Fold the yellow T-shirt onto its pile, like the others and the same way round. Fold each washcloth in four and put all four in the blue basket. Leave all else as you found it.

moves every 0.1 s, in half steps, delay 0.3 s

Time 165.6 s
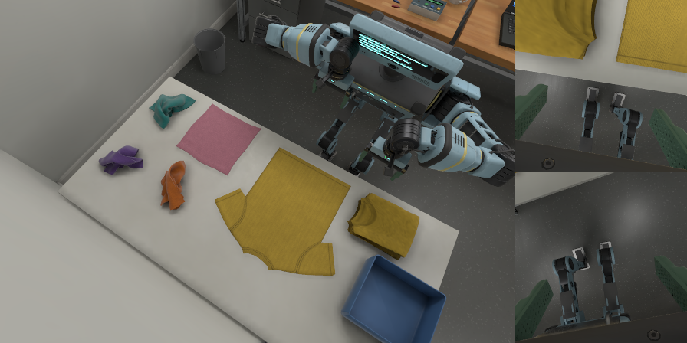C566 R568723422500600500420500559110e510690469 L602729352499600499420500560110e675693337

hold
R500496500e497508489 L500496500e497506497
R501484501e493522472 L501484501e491512492
R501470501e494520462 L500468500e487508491
R500458500e500510462 L500456500e486498495
R500448500499500501500e504502463 L500448500499500501500e484490499
R501450501e507492471 L501450501e486486501
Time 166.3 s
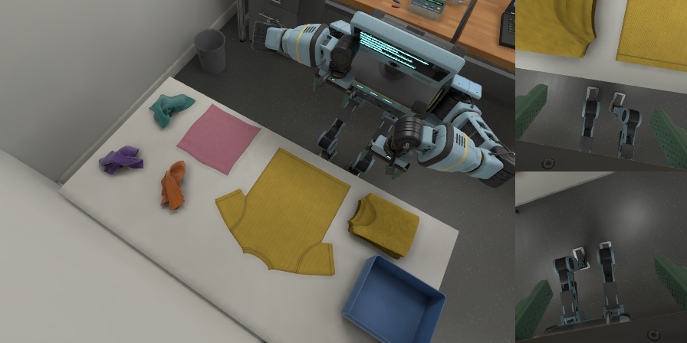C566 R568721422500600500420500559110e509692466 L602726352499600499420500560110e674695336

R500458500e507478487 L500458500e487482502
R500462500e504468498 L500462500e490480502
R500460500e504460504 L499460501e490476502
R500458500e504456507 L499458501e490472505
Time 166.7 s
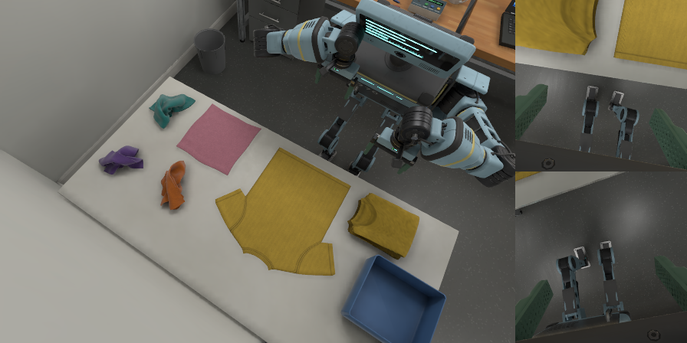C566 R568710422499600499420500559110e510692459 L602715352499600499420500560110e671693335

R500462500e503462506 L500462500e493472504
R499464499e503462506 L501464499e499468504
R499462499e503460506 L499462499e500462506
R500468500e502462507 L499470499e502462504
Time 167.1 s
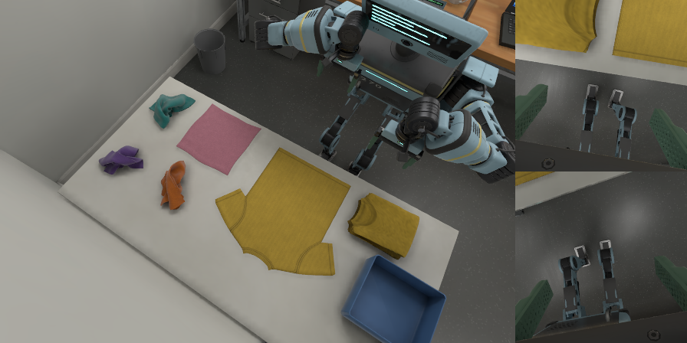C566 R568701422499600499420500559110e511684459 L602706352499600499420500560110e669687336

R500482500501500499500e500476506 L500484500501500499500e502474504
R499496499 L500498500e501490501
Le497502500
hold
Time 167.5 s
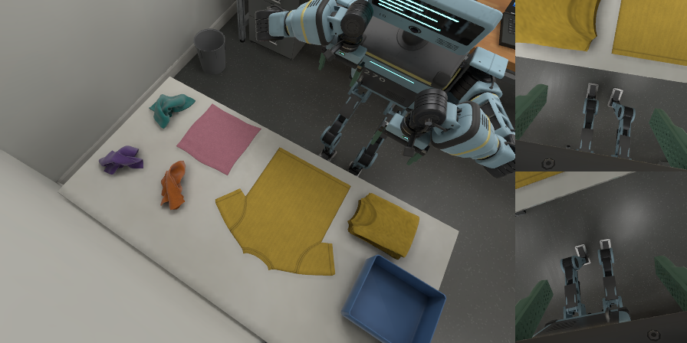C566 R568693422499600499420500559110e511676461 L602699352499600499420500560110e669680337

L500496500
hold
B502499500
B510497502
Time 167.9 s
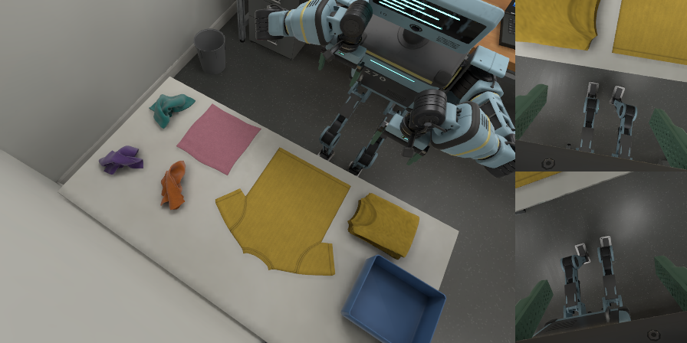C566 R567694422500600500420500559110e511675461 L602699352499600500420500560110e669679337

B523492505
B537488507
B548485509
B554483511
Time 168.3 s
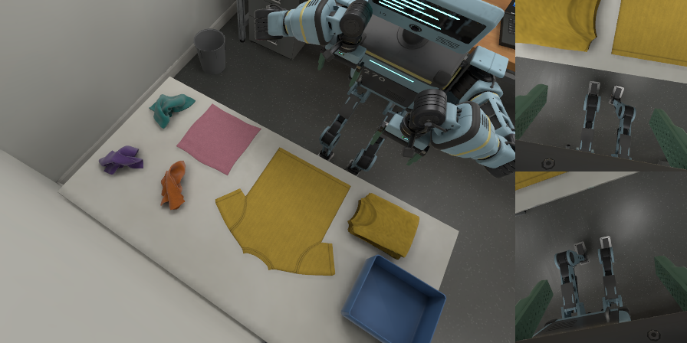C566 R566693421499600500419500559110e510675460 L601699350499600499420500560110e668679336

B556481511
B555482511
B551484510
B543486509
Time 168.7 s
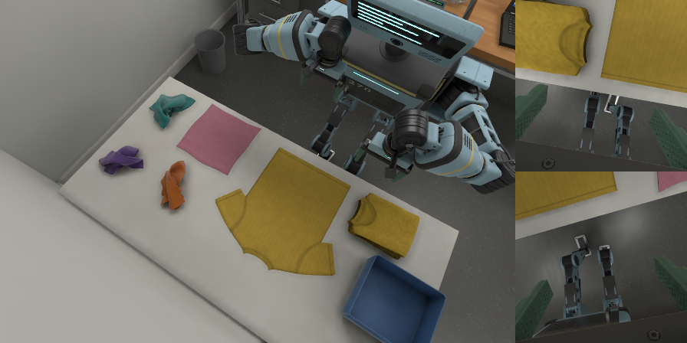C566 R548694404500600500418500557110e494675444 L585699335499600500418500557110e655679325

B531490506
B517494503
hold
hold
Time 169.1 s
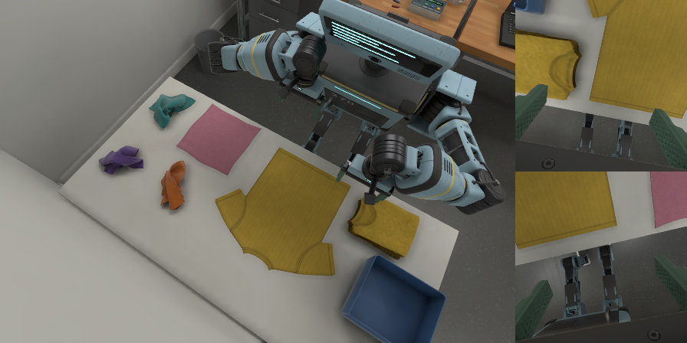C566 R532694388500600500416500554110e475675426 L570699320500600500416500555110e640679312

hold
hold
hold
hold
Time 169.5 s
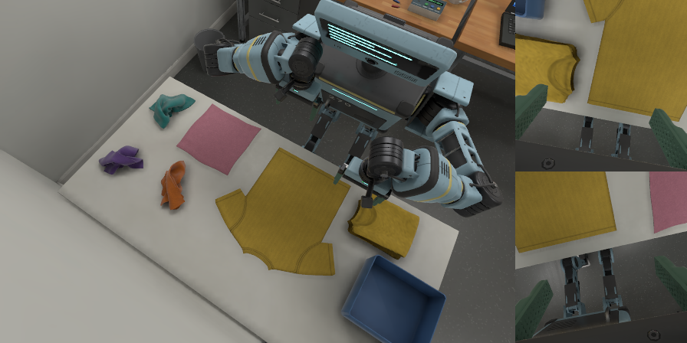C566 R531693388500600500416500554110e471675423 L569699320499600499416500555110e637679309

hold
hold
B507500500
B520500500
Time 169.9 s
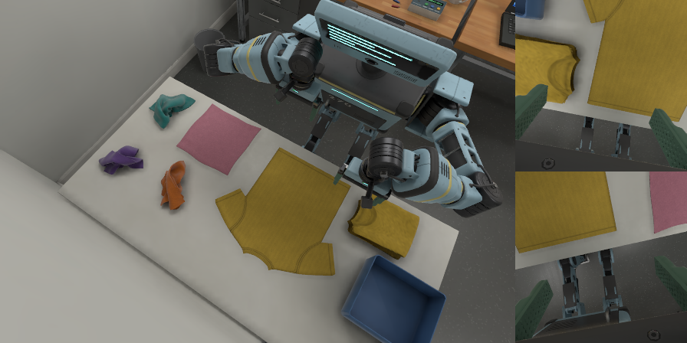C566 R530694387500600500416500554110e472675423 L569699319499600499416500555110e637679309

B531500500
B532500500
B521500500
hold
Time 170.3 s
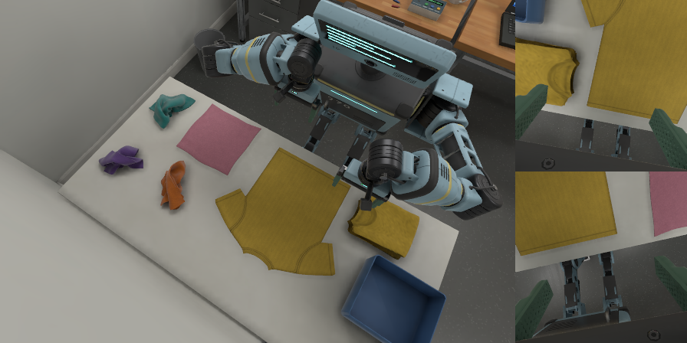C566 R528693384499600499416500554110e470675420 L567698316499600499416500555110e635679306

hold
hold
hold
hold
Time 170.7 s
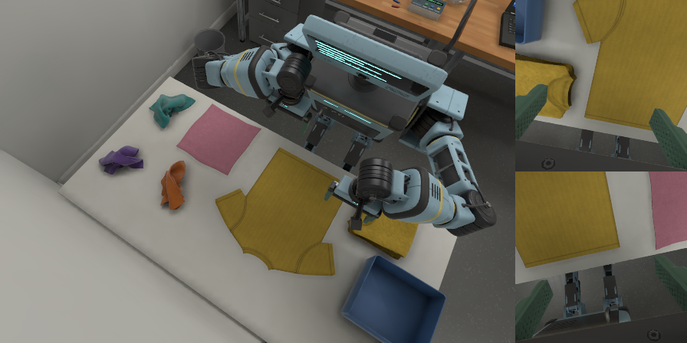C566 R523694376500600500416500554110e464675411 L562699308500600500416500555110e630679298

hold
hold
R515506498500506500500e503486503 L501500496500504500500
R528512491500514500494e510470501 L499502486500508500494e507492501
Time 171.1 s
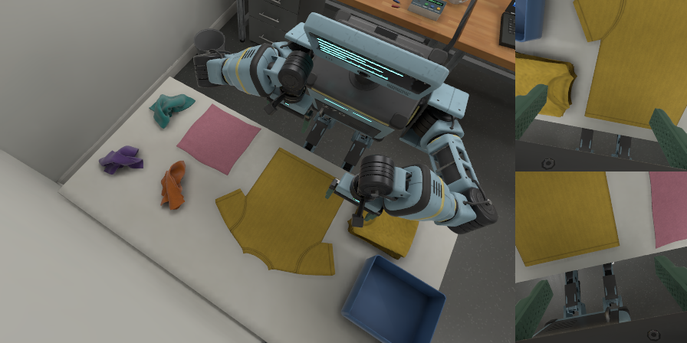C566 R523694377500600500416500554110e465675412 L562699309499600500416500555110e631679299

R536516487500518500500e515464498 L502504480500512500500e513486501
R541518489500520500490e518464495 L504504481500514500496e511488500
R545522490500522500500e521472484 L504508481500514500500e507496501
R548524487499524499496e523482475 L502510480500514500496e511498500
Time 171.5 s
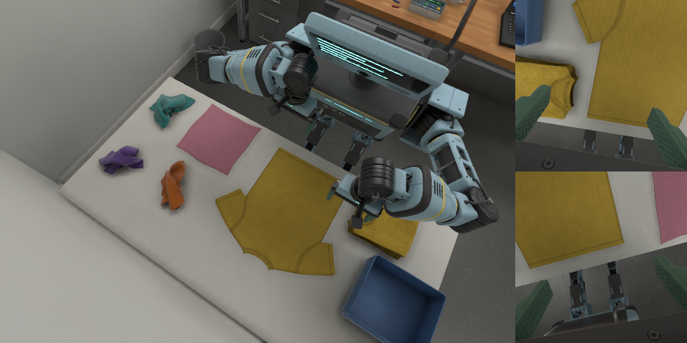C566 R527695376500600500420500560104e466672412 L562699307499600500419500558104e631679299

R550528484499526499500 L502516477500516500500e513492501
R550532484500528500495 L502520477500518500495e516492501
R553536484500530500500 L502524477500518500500e513492501
R555540482499532499494 L502528477500520500494e516494501
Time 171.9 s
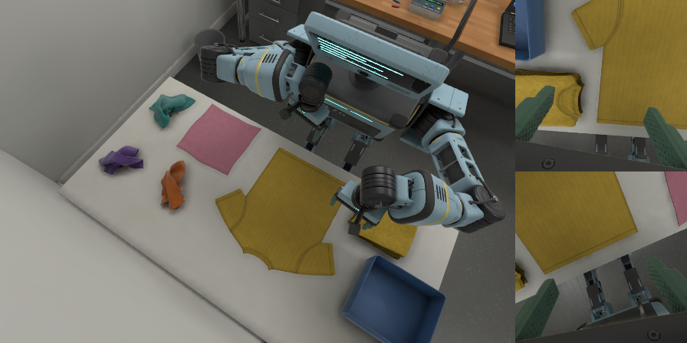C566 R537701373500600500431500573096e470666409 L563701303500600500426500567096e633677299

R556544481499532499500 L503532476500520500500e516494501
R556546481499532499495 L503536476500520500495e514500499
R554548480500534500500 L502542477500522500500e508510497
R552552480501534499494 L502546477500522500494e508522494
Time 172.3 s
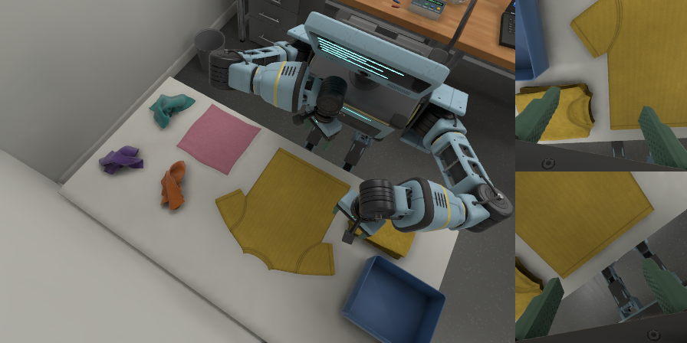C566 R549709369499600500451500587085e477663400 L563707298500600500437500577085e636675299

R550554478499534499500 L503550479499522501500e510526493
R550556478499536499495 L503552479500522500495e508524494
R549558477499536499500 L502554480500522500500
R546558477500534500494 L502556483500522500494
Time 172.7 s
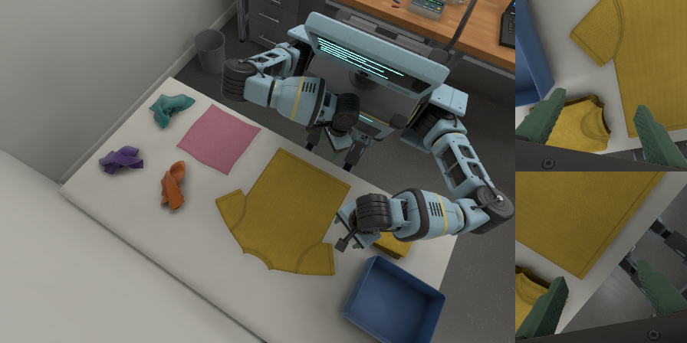C566 R561720365500600500474499597074e487663391 L564717292500600500450500587074e638677298

R542558476500534500500 L502554483500522500500
R539560476499534499495 L502556486500522500495
R536558476499532499500 L502556486500520500500
R533556476499530499494 L501556487500520500494
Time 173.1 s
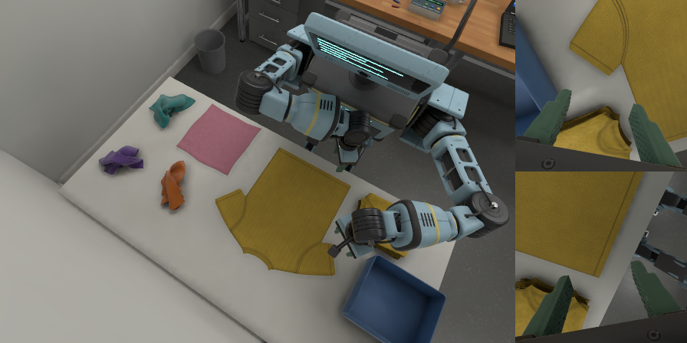C566 R571733360499600500501500600063e497666382 L564729288500600500466500594063e640683297

R529558478500528500500e539520476 L502560489499520501500
R526558481500526500495 L502564489499518501495
R525556482499526499500 L503568491500516500500
R521556484499524499496e523542481 L501570493500516500496e499528499
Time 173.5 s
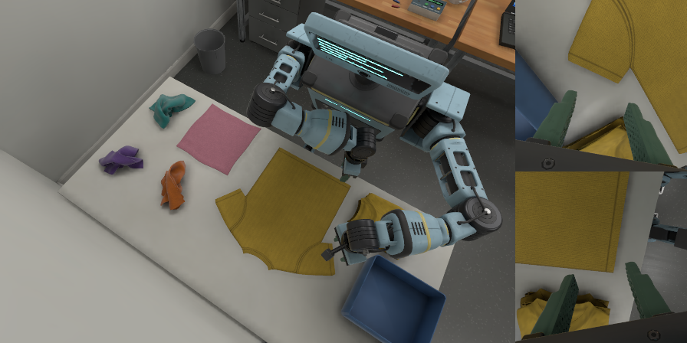C566 R579746354500600500526500597052e506671375 L565741285500600500481500598052e640690296

R519552485500520500500e515558481 L500566494500516500500e500524500
R518550487500518500497e512564484 L500562494500514500497e497526500
R517544488499518499500e509564487 L500556494500512500500
R511538491500516500500e505558491 L501548499500510500500
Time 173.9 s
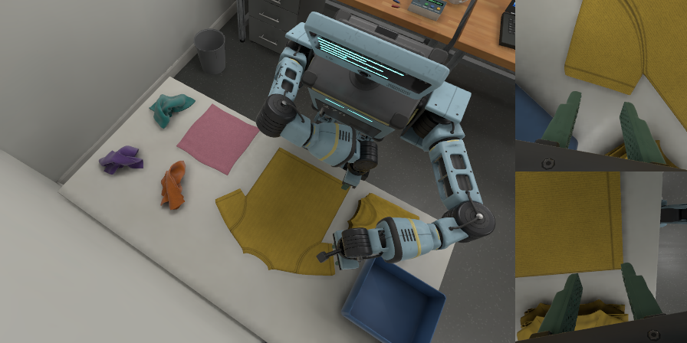C566 R584759350500600500543500590043e513678371 L565756283500600500494500600043e641697295

R507522496 L501528499
hold
hold
R500500500
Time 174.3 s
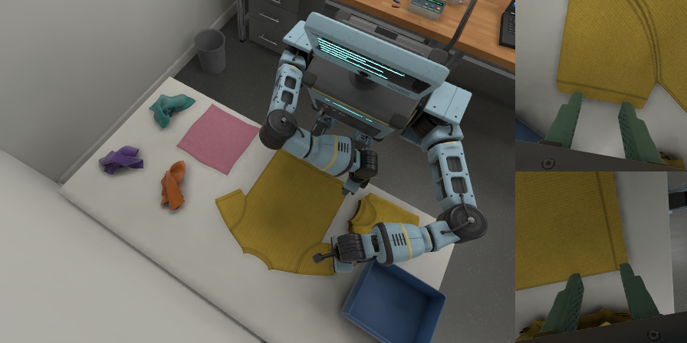C566 R587768348500600501554499584040e515692368 L565768282501600500503500600040e640702296

L499500499
R499508499 L499508499
R499516499 L497516500
R500520500497502500500 L494518500
R500518500 L496518499
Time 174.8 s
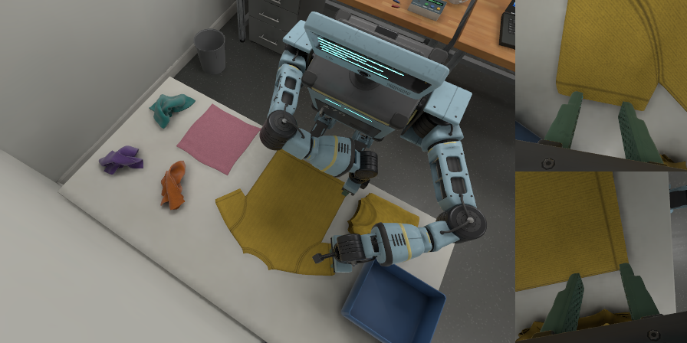C566 R588768348500600500554500584040e515693367 L565768282500600500502500600040e640703296

R500510500500500500500
hold
L499500501
L499500501
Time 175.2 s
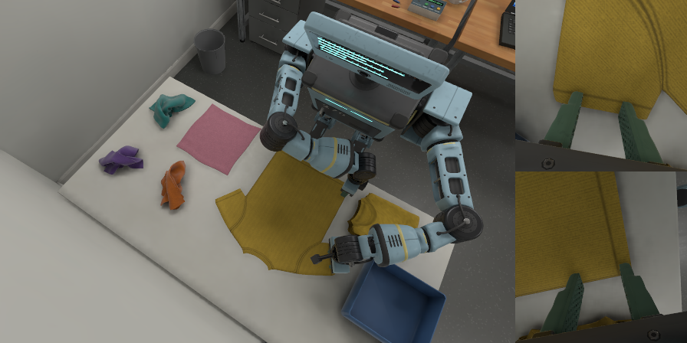C566 R587772348500600499555501584040e516694367 L564772282500600500502500600040e639705296

hold
R500502500 L500502500
R500506500 L500506500
R500506500 L500508500
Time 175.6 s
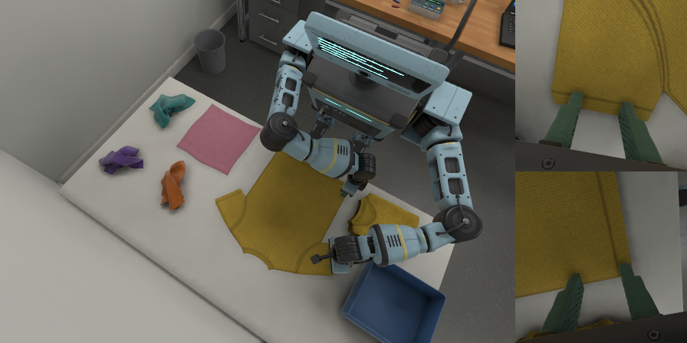C566 R587772348500600500555500584040e516695367 L564772282500600500502500600040e639705296

R500506500 L500506500
R500506500 L500506500
R500506500 L500508500
R500506500 L500508500
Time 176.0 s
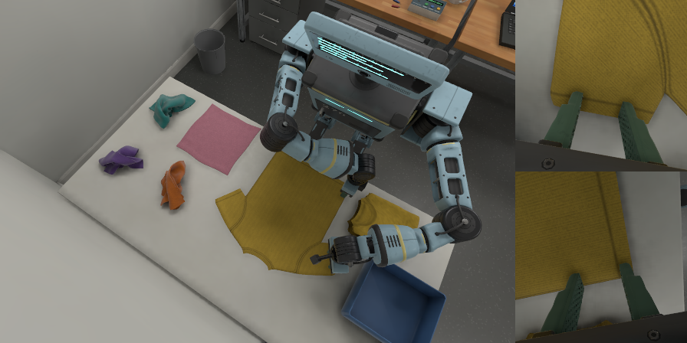C566 R587773348500600499555501584040e516695367 L564773282500600500502500600040e639705296

R500506500 L500508500
R500506500 L500508500
R500506500
hold
